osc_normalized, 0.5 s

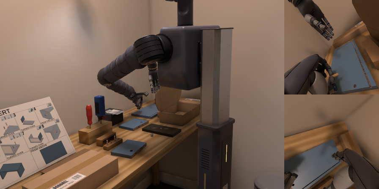R 553 -314 162, -34 31 -89, 54 -71 -45, 96, tips 15 -12 123, 21 106 124, 4 106 125, -13 107 122, -28 104 102. L 553 -189 62, 15 -32 -93, -45 82 -35, 0, tips 18 -36 106, 19 -54 108, 6 -43 67, -10 -42 60, -22 -40 54. Base. Camera -713 1053 569, 69 -69 -23, -71 -70 -4

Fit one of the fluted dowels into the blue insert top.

[-0.013, -0.040, -0.086, 0.009, 0.092, -0.006, -1.00, 0.000, 0.000, 0.000, 0.000, 0.000, 0.000, 0.000, 0.000, 0.000, 0.000, 0.000, 0.000, 0.000, 0.000, 0.000, -0.016, -0.009, 0.017, 0.124, -0.441, -0.405, 0.99, 0.000, 0.000, 0.000, 0.000, 0.000, 0.000, 0.000, 0.000, 0.000, 0.000, 0.000, 0.000, 0.000, 0.000, 0.000, 0.000, 0.000, 0.000]
